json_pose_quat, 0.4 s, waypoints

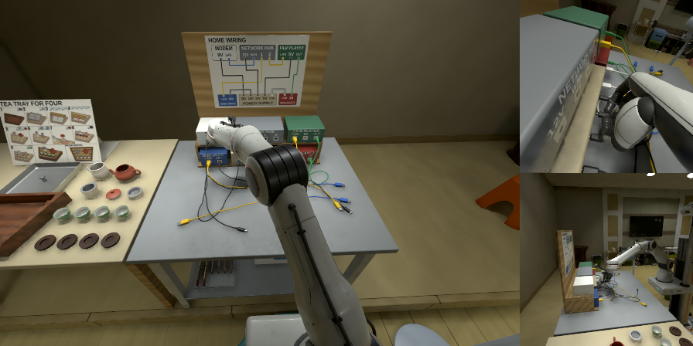R 768 128 34, 37 -5 -93, -15 -99 -1, 0, tips 23 53 154, 26 80 157, 9 64 89, -15 61 80, -31 59 73. Base. Head -2 42. Camera 25 154 651, 74 -3 -67, -3 -100 0
{"arm": {"position": [0.768, 0.128, 0.034], "rotation": [0.008, 0.979, -0.076, 0.191], "gripper": 0.000, "thumb": [0.023, 0.053, 0.154], "index": [0.026, 0.080, 0.157], "middle": [0.009, 0.064, 0.089], "ring": [-0.015, 0.061, 0.080], "little": [-0.031, 0.059, 0.073]}, "base": [0.000, 0.000, 0.000], "head": [-0.034, 0.732]}

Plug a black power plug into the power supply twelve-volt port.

{"arm": {"position": [0.777, 0.128, 0.033], "rotation": [0.011, 0.978, -0.076, 0.192], "thumb": [0.026, 0.066, 0.148], "index": [0.029, 0.066, 0.150], "middle": [0.009, 0.064, 0.090], "little": [-0.031, 0.059, 0.072]}, "head": [-0.048, 0.730]}
